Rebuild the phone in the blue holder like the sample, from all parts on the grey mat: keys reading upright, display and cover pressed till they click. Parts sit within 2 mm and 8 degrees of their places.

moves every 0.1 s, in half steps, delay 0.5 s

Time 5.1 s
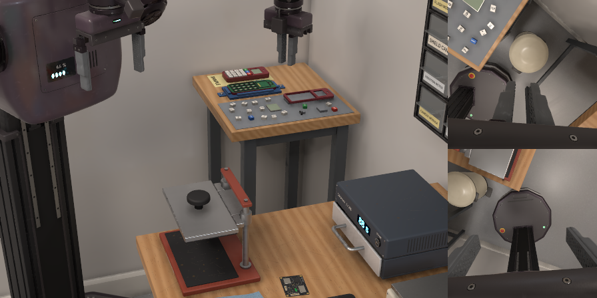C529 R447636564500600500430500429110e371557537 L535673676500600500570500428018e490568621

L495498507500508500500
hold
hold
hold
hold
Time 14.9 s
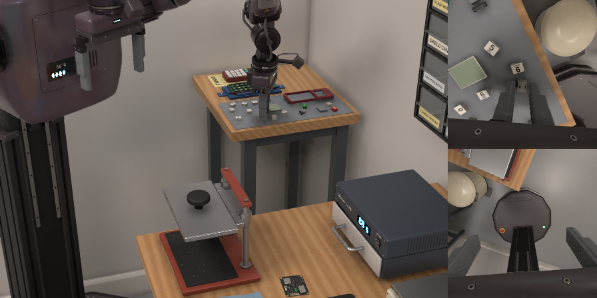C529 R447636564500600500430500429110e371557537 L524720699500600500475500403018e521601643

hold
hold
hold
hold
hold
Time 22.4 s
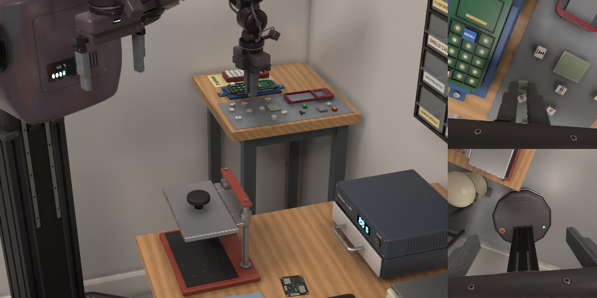C529 R447636564500600500430500429110e371557537 L514715727500600500572500431011e518598669

L478502530500436500500
L484500520500456500500
L491498512500478500500
hold
hold
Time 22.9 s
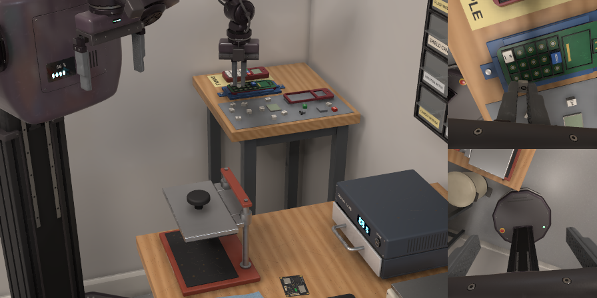C529 R447636564500600500430500429110e371557537 L507714738500600500600500502011e514597679

hold
L498508499
L498516499
L498514499
L498508499501500498506
hold
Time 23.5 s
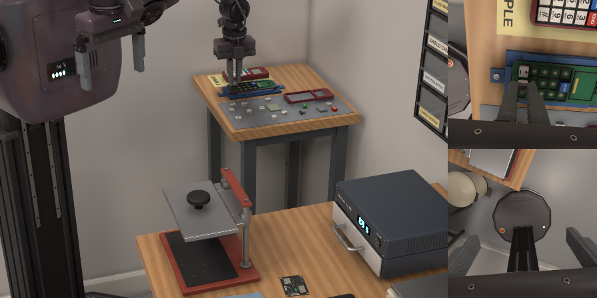C529 R447636564500600500430500429110e371557537 L504714742500600500596500529011e512598684

L498500499500500500500
hold
hold
hold
L496490499
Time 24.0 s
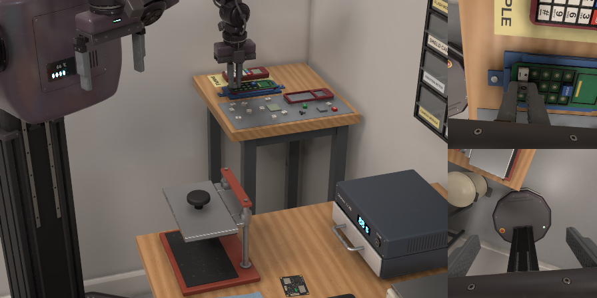C529 R447636564500600500430500429110e371557537 L504717742500600500596500529011e512599685

L498484495
L508486469500504500500
L515490439500508500500
L522496414500510500500
L527502401500512500500
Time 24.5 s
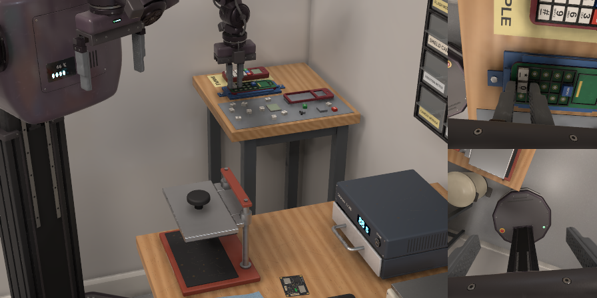C529 R447636564500600500430500429110e371557537 L504717742500600500596500529017e512599685

L526508403500512500500
L522512414500510500500
L515510433500508500500
L511508453500506500500
L505504476
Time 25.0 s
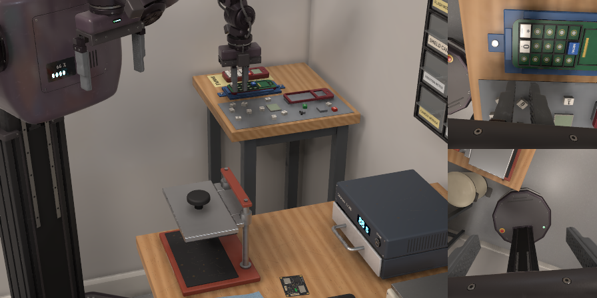C529 R447636564500600500430500429110e371557537 L509715727500600500597500523017e513593676

L498500493
hold
hold
L497506501
L500512500
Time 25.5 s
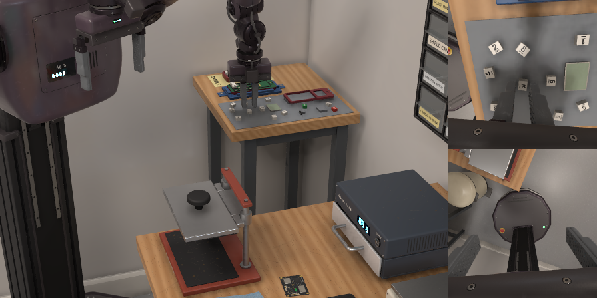C529 R447636564500600500430500429110e371557537 L514718708500600501599500515017e514588663

L500512500
L498508499
L497504501
L497500501
hold
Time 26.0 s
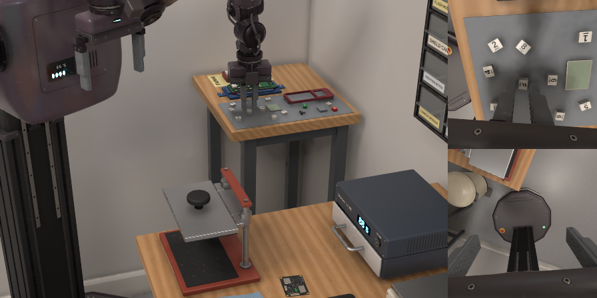C529 R447636564500600500430500429110e371557537 L514720708500600500599500515017e515589663

L498498499498500499491
hold
hold
hold
L496500499
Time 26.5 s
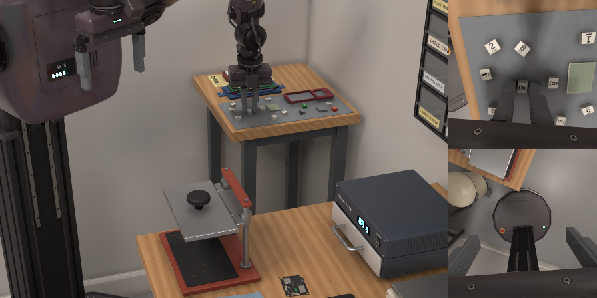C529 R447636564500600500430500429110e371557537 L514721708500600500599500515017e515590664

hold
hold
hold
L497486501
L496474505
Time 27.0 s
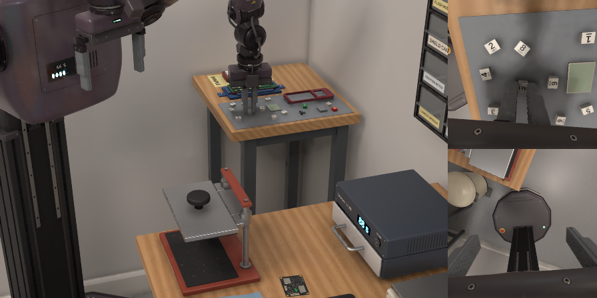C529 R447636564500600500430500429110e371557537 L514721708500600500599500515011e515590665

L490474526502496501500
L482478553502492501500
L476480574500490500500
L473482588499488497500
L473488588499488497500
L475496578500490500500
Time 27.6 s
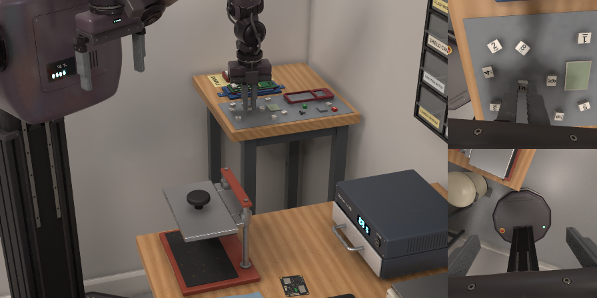C529 R447636564500600500430500429110e371557537 L513717710500600500599500517011e514588664

L480500559500492500500
L486500542502494501500
L492500521
L496498505
hold
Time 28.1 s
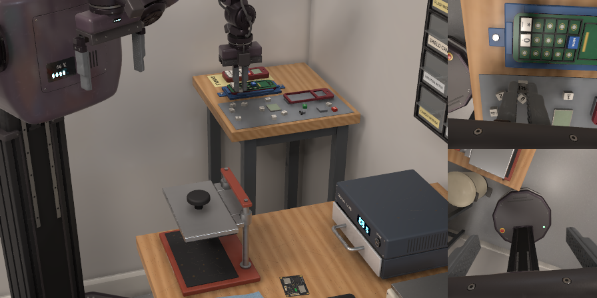C529 R447636564500600500430500429110e371557537 L508714730500600500597500526011e513592674

hold
L497508501
L499516502
L498514499
L498508499499500497506
hold
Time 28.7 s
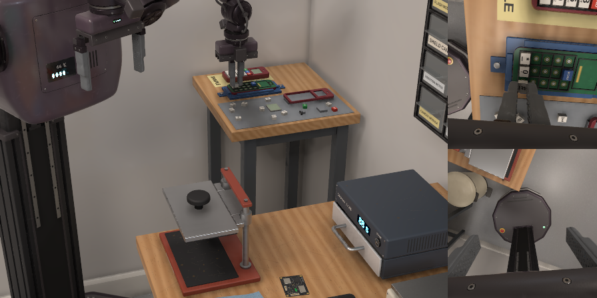C529 R447636564500600500430500429110e371557537 L505714738500600500596500529011e512596680

L497500501500500500500
hold
L498498499
hold
hold
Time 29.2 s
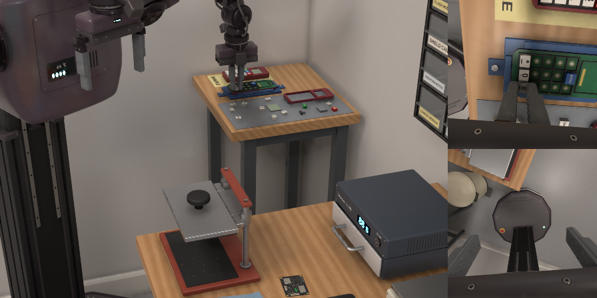C529 R447636564500600500430500429110e371557537 L506717738500600500596500529011e512597682

hold
L497490501
L499484497500504500504
L505486476500528500500
L513490456500556500500
L518500443500574500500
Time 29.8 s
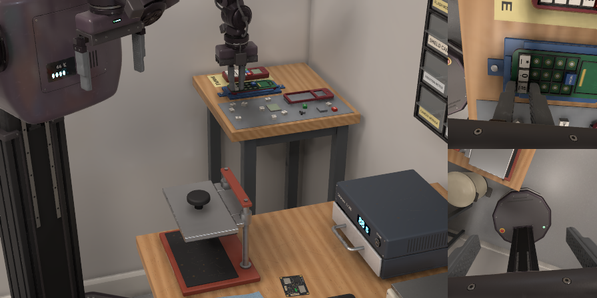C529 R447636564500600500430500429110e371557537 L506718738500600500596500529017e512597682

L519510439500578500500
L515514450500564500500
L511514466500546500500e507502481
L504508484500524500500
hold
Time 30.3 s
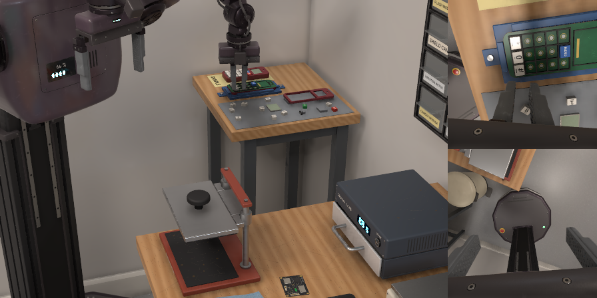C529 R447636564500600500430500429110e371557537 L508715731500600500600500501020e514595677

L496498499
hold
hold
L498506499501502498500
L498512499
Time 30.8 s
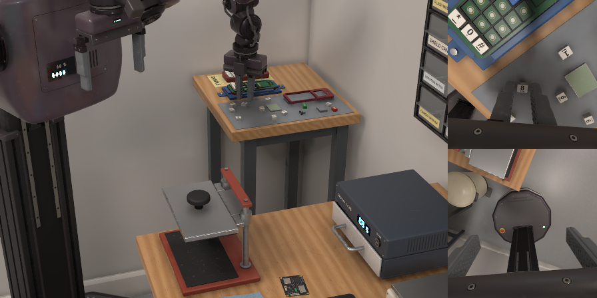C529 R447636564500600500430500429110e371557537 L511718722500600500591501458021e517595669

L497512501500502500500
L497508501
L498504499
hold
hold
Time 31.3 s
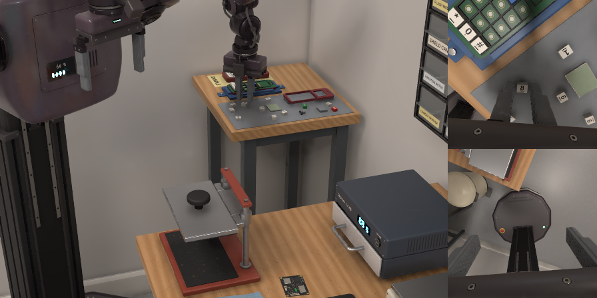C529 R447636564500600500430500429110e371557537 L511719721500600501590500457021e517595669

L497498501500500500488
hold
L497500501
hold
hold
hold
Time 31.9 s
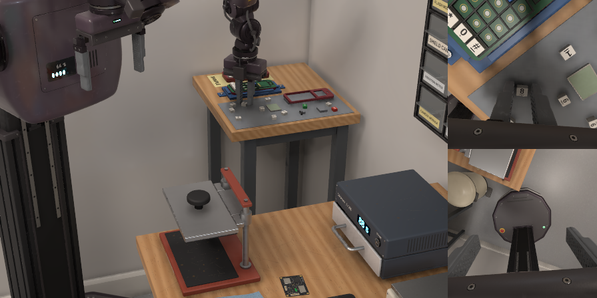C529 R447636564500600500430500429110e371557537 L511721721500600500590500456021e517597670

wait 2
L498486499
L497474503498504499500
L495468519498522499500
L491470540500542500500
L491478558500558500500
L490486567500568500500
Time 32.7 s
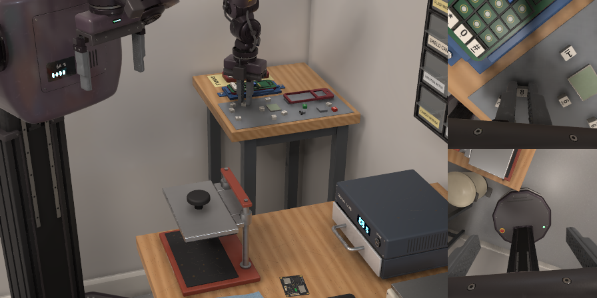C529 R447636564500600500430500429110e371557537 L511721721500600500590500456014e517597670

L490494565500568500500
L491500557501560498500
L492502544501548498500
L493502529500534500500
L494500515500516500500
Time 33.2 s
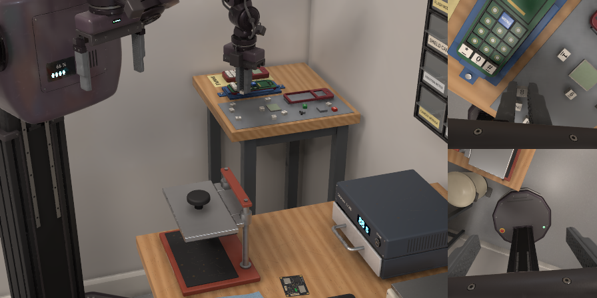C529 R447636564500600500430500429110e371557537 L510714729500600500574500433014e517598671

L496498505501504498500
hold
L498498499500500500500
hold
L497500501
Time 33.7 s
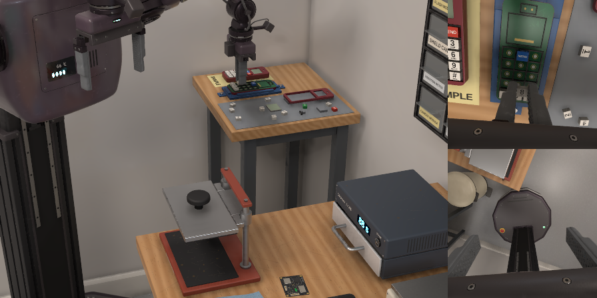C529 R447636564500600500430500429110e371557537 L509714743500600500531500405014e517606680

L497508501
L498516499
L498514499
L498508499500500500510
L498502499500500500507
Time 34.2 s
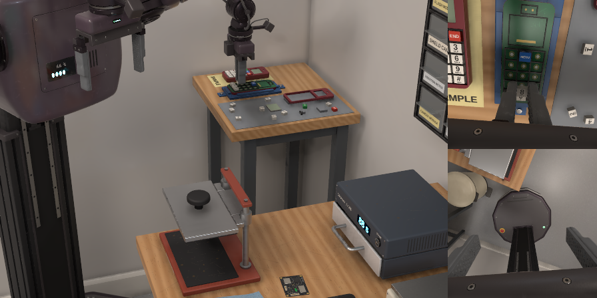C529 R447636564500600500430500429110e371557537 L509714744500600500529500404014e516606680

hold
hold
hold
hold
hold
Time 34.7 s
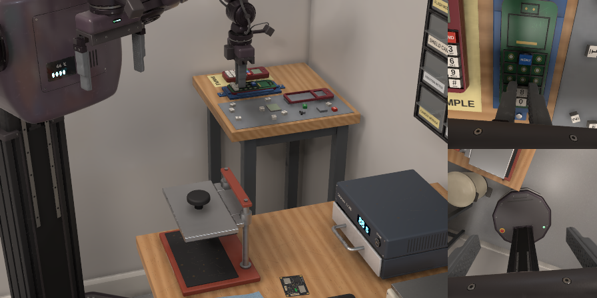C529 R447636564500600500430500429110e371557537 L509718744500600500530500404014e516608682

hold
L497490501
L500484496500504500500
L517486472500524500500
L540492447500546500500
L556494427500562500500
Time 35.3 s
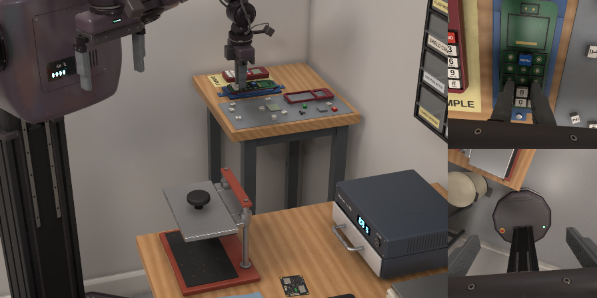C529 R447636564500600500430500429110e371557537 L509718744500600500530500404021e516608682

L562498415500572500500
L564502411500578500500
L564506411500578500500
L562508417500574500500
L554508424500566500500
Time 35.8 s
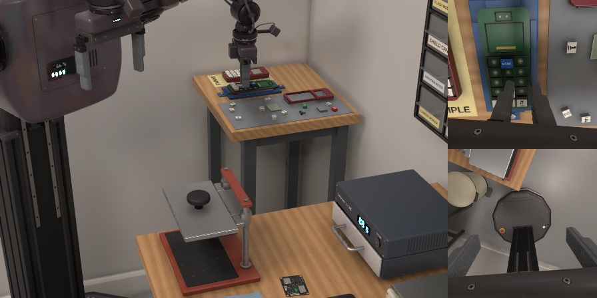C529 R447636564500600500430500429110e371557537 L513715738500600500512500401021e518605675

L542508441498550499500
L528506459498534499500
L513502482498518499500
L502498494
hold
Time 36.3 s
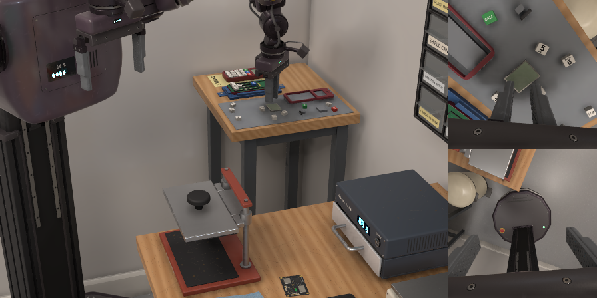C529 R447636564500600500430500429110e371557537 L533717712500600501439500421021e522605649

hold
L497504501e500498506
L497512501
L498512499
L497508501
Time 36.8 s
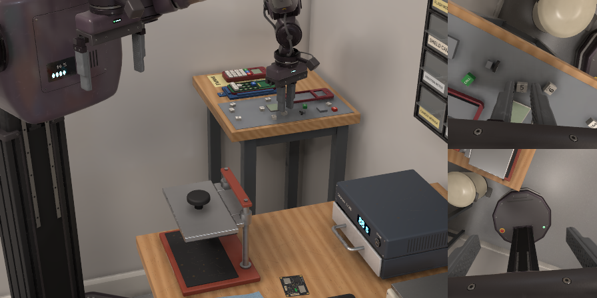C529 R447636564500600500430500429110e371557537 L538718705500600500423500436021e523606646

L497504501
hold
hold
L498498499501500498489
hold
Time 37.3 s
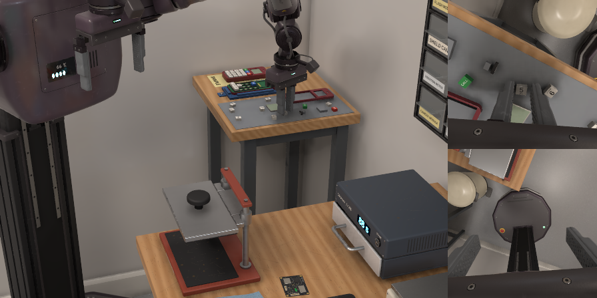C529 R447636564500600500430500429110e371557537 L538721705500600500423500436021e523607647

hold
hold
hold
hold
hold
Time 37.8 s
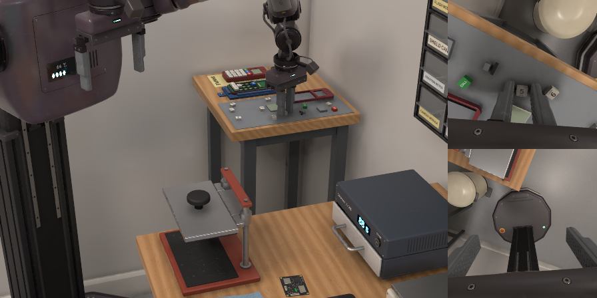C529 R447636564500600500430500429110e371557537 L538721705501600500423500436021e523607647

L497498501500500500496
L497498501500500500504
hold
L498498499
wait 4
L498486499
L494474504500496500500
L479474528500478500500
L460482553500456500500
L447484576500436500500
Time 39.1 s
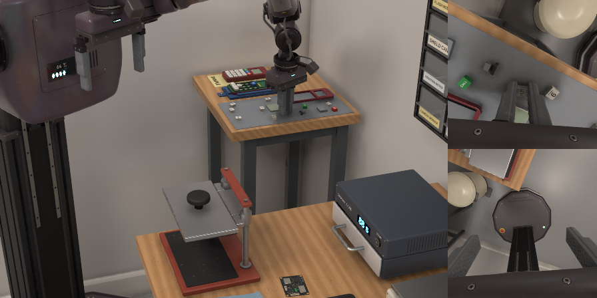C529 R447636564500600500430500429110e371557537 L538721705500600500423500436014e523607647

L441484589500426500500
L437486592500424500500
L438488590500424500500
L442494585500428500500
L445500577500434500500
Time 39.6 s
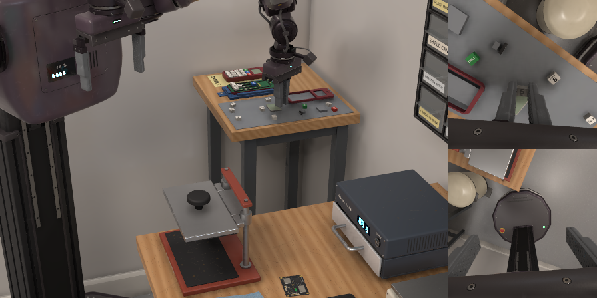C529 R447636564500600500430500429110e371557537 L534717710500600500435500424014e522605651

L456502560502448501500
L470500540503464499500
L486498520501482498500
L493498506
L497498501
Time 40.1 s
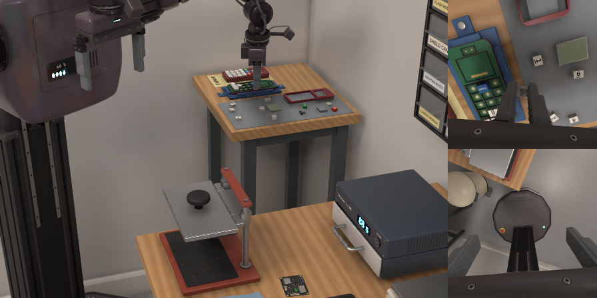C529 R447636564500600500430500429110e371557537 L519714735500600500501500400014e519604672

hold
L498500499
L498508499
L498514499
L499512502
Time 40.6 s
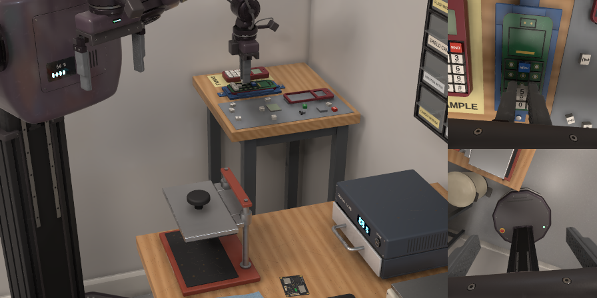C529 R447636564500600500430500429110e371557537 L512714745500600500529500404014e516606681

L498508499500500500510
L496504499500498500507
hold
L497498501500500500500
hold
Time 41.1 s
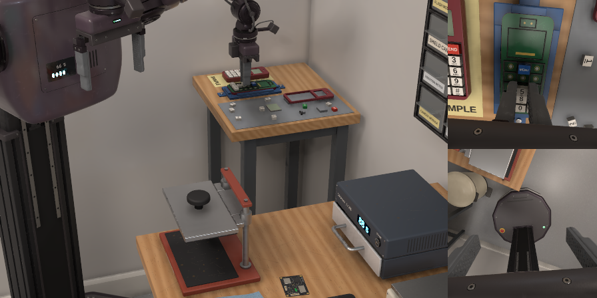C529 R447636564500600500430500429110e371557537 L512717745500600500529500404014e516607682

hold
hold
hold
L498490499
L496484494500496500497
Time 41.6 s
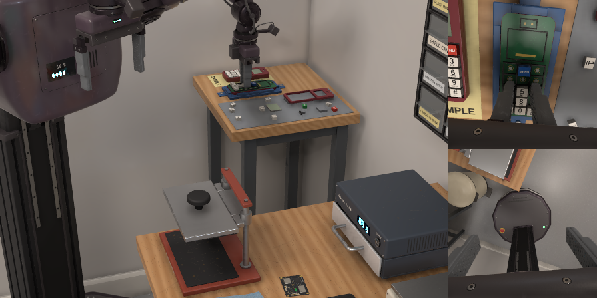C529 R447636564500600500430500429110e371557537 L512717745500600500530500404021e516607682

L484486464500482500500
L472492427500466500500
L465500405500456500500
L464506403500454500500e502460449
L470512422500462500500e501472464
L478516447500474500500e499484480
L487510473500488500500e498494495
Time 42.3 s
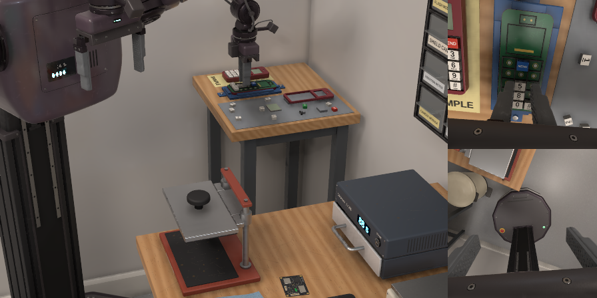C529 R447636564500600500430500429110e371557537 L511715742500600500535500406021e517605679

L495502492498496499500e501500498
hold
hold
L500506500
L500512500
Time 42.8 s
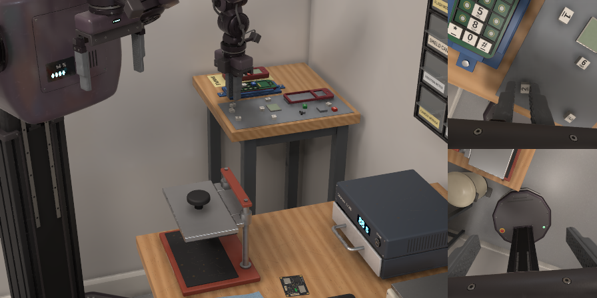C529 R447636564500600500430500429110e371557537 L503718720500600501566500425018e518597667

L497512501
L497508501
L497504501
hold
hold
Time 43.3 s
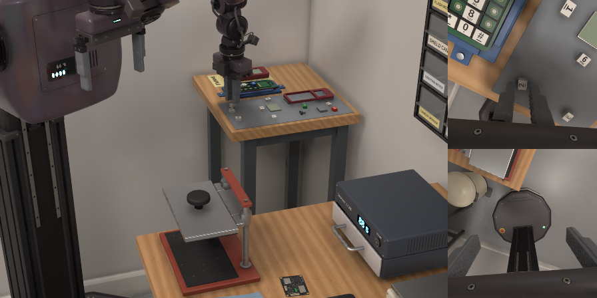C529 R447636564500600500430500429110e371557537 L503719719500600500567500426018e518597668

L498498499500500500491
hold
hold
hold
hold
hold
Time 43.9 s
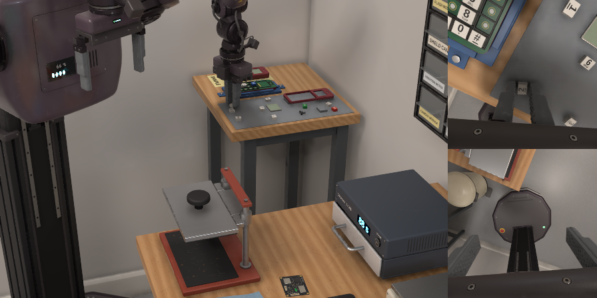C529 R447636564500600500430500429110e371557537 L503721719500600500567500426018e518598669

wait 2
L498486499
L497474501500504500500
L502474511500526500500
L508480524500552500500
L512482535500572500500
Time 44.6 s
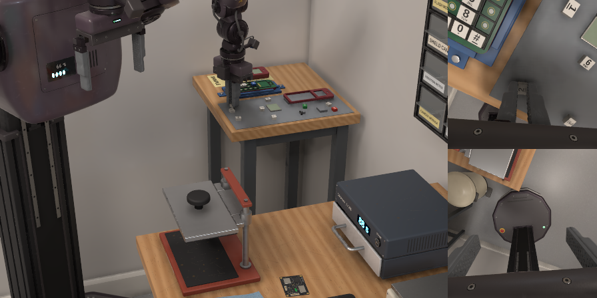C529 R447636564500600500430500429110e371557537 L503721719500600500567500426011e518598669

L515482538500584500500
L515486540500586500500
L513490539500588500500
L515494540500588500500
L515498540500588500500
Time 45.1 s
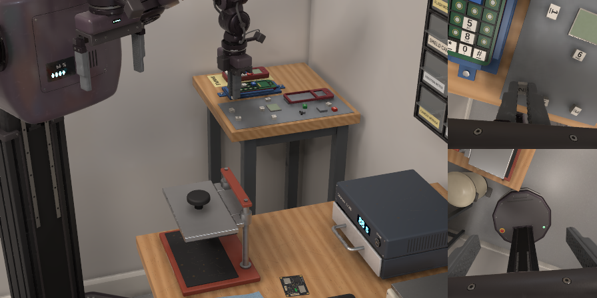C529 R447636564500600500430500429110e371557537 L504716722500600500545500411011e518598667

L515500540500588500500
L515500540501588498500
L515502538501584498500
L512502535500574500500
L509500527500558500500
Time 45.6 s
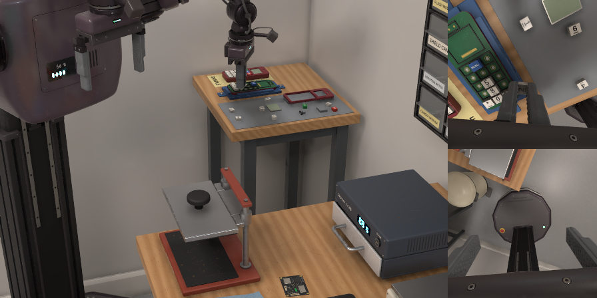C529 R447636564500600500430500429110e371557537 L510713735500600500457500410011e520607671

L506500519500540500500
L501500509500520500500
L499498502
L498498499501502498500
hold
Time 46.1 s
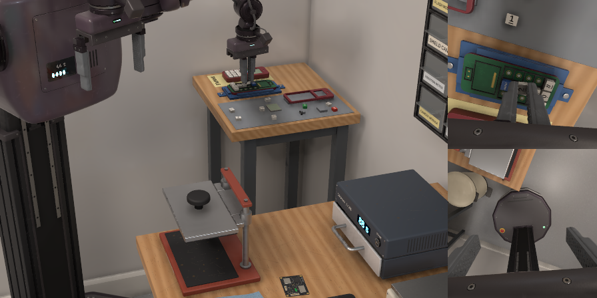C529 R447636564500600500430500429110e371557537 L514714744500600500410500457011e519613676

hold
L498504499
L498510499
L498510499
L497506501500500500506
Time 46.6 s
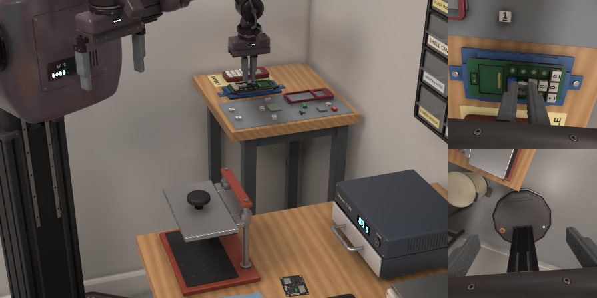C529 R447636564500600500430500429110e371557537 L515714745500600500404500471011e519614678

hold
L496500500
hold
hold
hold
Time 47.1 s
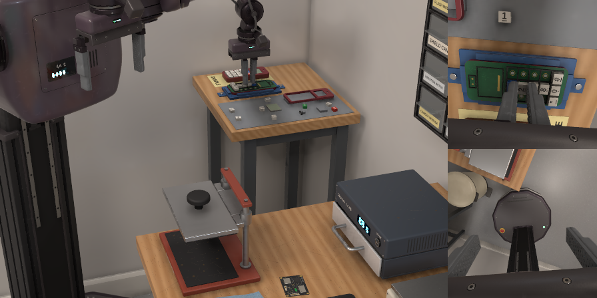C529 R447636564500600500430500429110e371557537 L515716745500600500404500471011e519615679

hold
L498498499
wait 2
L498490499
L501484496
L522488481500506500500
L549496461500514500500
L572500446500518500500
